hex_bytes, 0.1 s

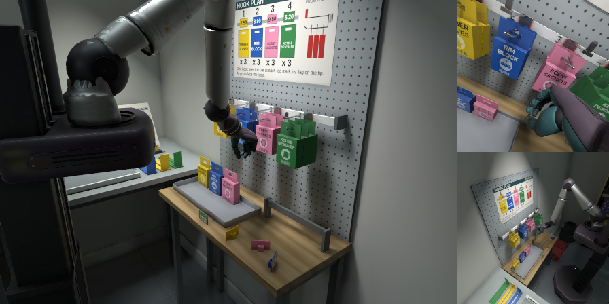R 45 341 1012, -4 97 25, 83 -11 54, 7, tips 15 36 124, 24 58 125, 6 58 125, -10 41 66, -22 39 59. Base. Camera 606, 0 31 95, 100 0 0

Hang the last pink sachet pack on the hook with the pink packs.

8B08178ED800800800EEA800800800800800800800800800800800800800800800800800800
